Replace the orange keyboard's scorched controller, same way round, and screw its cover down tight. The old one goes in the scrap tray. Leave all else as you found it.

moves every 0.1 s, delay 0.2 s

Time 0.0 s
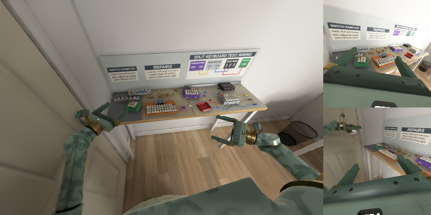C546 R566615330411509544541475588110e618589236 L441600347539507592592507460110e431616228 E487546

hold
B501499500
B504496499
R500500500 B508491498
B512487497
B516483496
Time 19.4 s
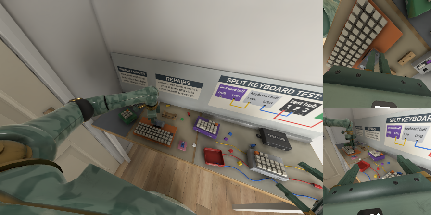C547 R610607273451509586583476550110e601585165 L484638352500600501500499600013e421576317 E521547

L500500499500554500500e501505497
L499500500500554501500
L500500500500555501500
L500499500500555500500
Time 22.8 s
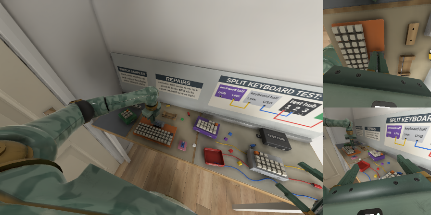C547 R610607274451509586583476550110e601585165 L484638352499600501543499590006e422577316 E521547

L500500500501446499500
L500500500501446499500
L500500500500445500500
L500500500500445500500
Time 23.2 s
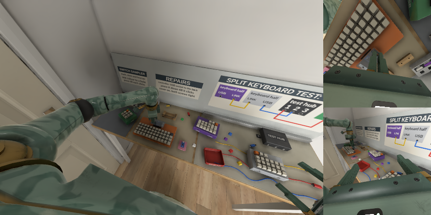C547 R610607274451509586583476550110e601585165 L484638352500600501472499596006e421576317 E521547

L500500500500446500500
L500500500500446500500
L500500500501446500500
L500500500501446500500
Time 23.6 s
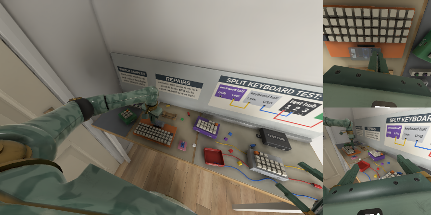C547 R610607274451509586583476550110e601585165 L484638352499600500410499544006e422575317 E521547

L500500500501445499500
L500500500501445499500
L500500500500446500500e500502499
L499500500500446500500
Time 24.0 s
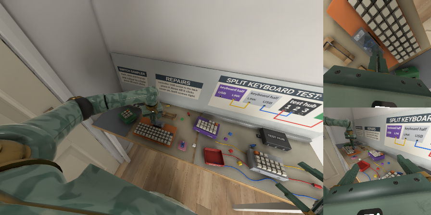C547 R610607274451509586583476550110e601585165 L484638352500600501412500453006e421574318 E521547

L499500500500449500500
L499500500501469500500
L499500500501489500500
hold
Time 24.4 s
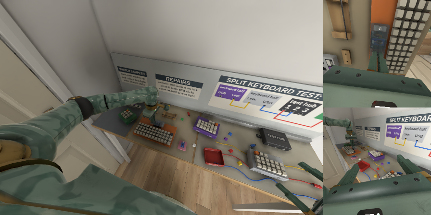C547 R610607274451509586583476550110e601585165 L484638352500600501461501408006e421574318 E521547

hold
L499500500500524500510
L499500500499547500508
L500500500499554500500
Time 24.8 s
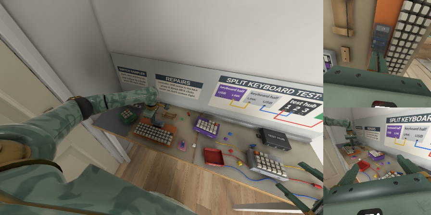C547 R610607274451509586583476550110e601585165 L484638352500600501458501409008e421574318 E521547

L501500499500554500500
L500500499500554500500
L500500500500555500500
L500500500500555500500
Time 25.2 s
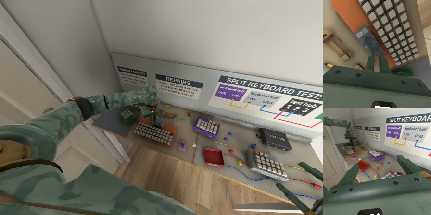C547 R610607274451509586583476550110e601585165 L484639352500600501405500469014e421575317 E521547

L500499500500554500500
L500499500500554500500
L500500500500555500500
L500500500500555501500
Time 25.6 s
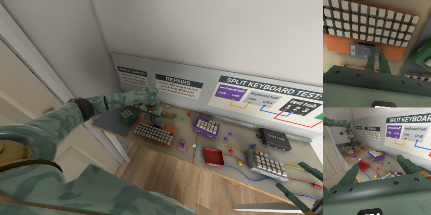C547 R610607274451509586583476550110e601585165 L484638352500600501413500549014e421576317 E521547

L500500500500554501500
L500499500500554500500
L500499499500554500500
L500500499500554500500
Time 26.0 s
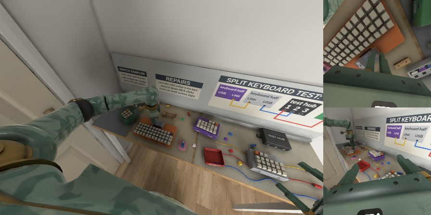C547 R610607274451509586583476550110e601585165 L484639352499600501478499598014e422576317 E521547

L500500500500555500500
L500500500500555500500
L500500500500554501500
L500499500500554501500
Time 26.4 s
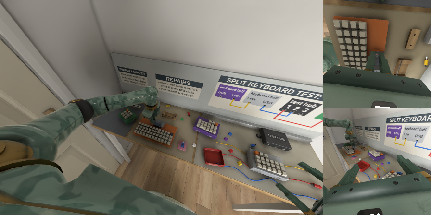C547 R610607274451509586583476550110e601585165 L484639352500600501558499581014e421577316 E521547

L500499500500554500500
L500500499499554500500
L499500500500555500500e501505497
L500499500500555500500
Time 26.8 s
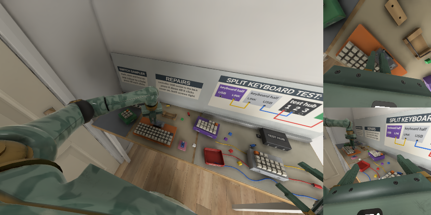C547 R610607274451509586583476550110e601585165 L484639352500600501600500501014e422577316 E521547

L500500499500554500500
L500500500500554500500
L499499500500554500500
L499499500500554500500
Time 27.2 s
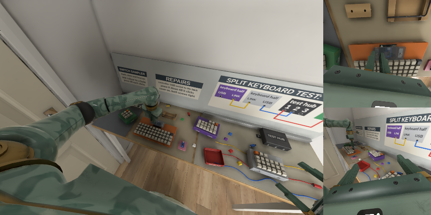C547 R610607274451509586583476550110e601585165 L484639352500600501575501434014e422579315 E521547

L500500500500551500500
L500500500500531500500
L500500500500505500487
L500500500500477500500
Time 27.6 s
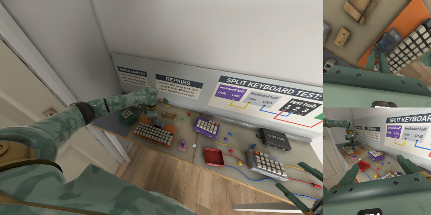C547 R610607274451509586583476550110e601585165 L484639352500600501506501400014e422579315 E521547

L500499500500456500500
L500499500500447500500
L499500500500446500500
L499500500500446500500
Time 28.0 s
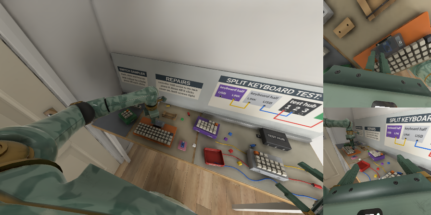C547 R610607274451509586583476550110e601585165 L484639352500600501549501413007e422579315 E521547

L500500500500446500500
L500500500501446500500
L500500499501446500500
L500500499500446500500
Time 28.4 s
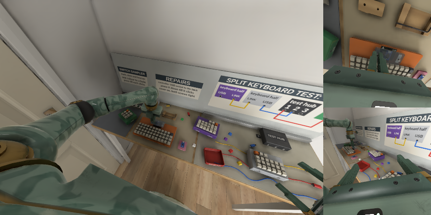C547 R610607274451509586583476550110e601585165 L484639352500600501597500478006e422578316 E521547

L500500499500446500500
L500500499500445500500
L500500500500445499500
L500500500500446499500e500502499
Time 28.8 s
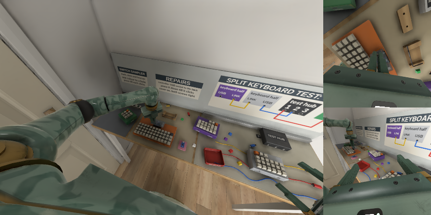C547 R610607274451509586583476550110e601585165 L484639352499600501582500557006e422577316 E521547

L500500500500446500500
L500500500500446500500
L500500500500446500500
L500500500501446500500
